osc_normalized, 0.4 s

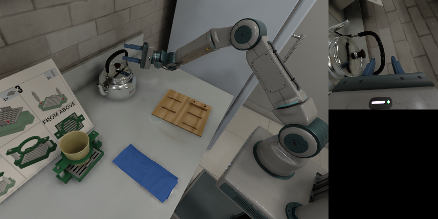R 804 128 199, 69 72 9, 3 -15 99, 46. Camera 228 601 646, 37 -58 -73, -73 -67 16

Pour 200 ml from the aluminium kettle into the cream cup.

[0.111, 0.118, 0.014, 0.000, 0.000, 0.000, 0.16]
